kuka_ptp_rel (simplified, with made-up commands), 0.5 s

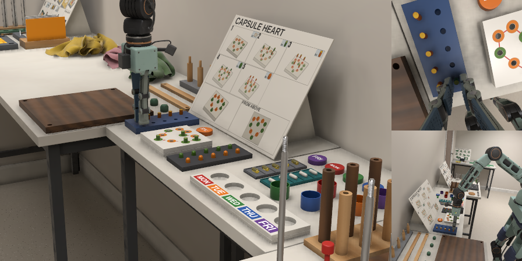R joints 2 54 16 96 -24 33 33, 540 83 42, 0 -1 -100, -8 -100 0, 16. Torso joints 437. Base. Camera -197 -1340 535, 51 80 -32, 84 -54 0

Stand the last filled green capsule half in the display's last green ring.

PTP_REL {A1 0.02, A2 0.07, A3 0.02, A4 -0.06, A5 0.02, A6 0.06, A7 -0.04}
GRIP(0.3)
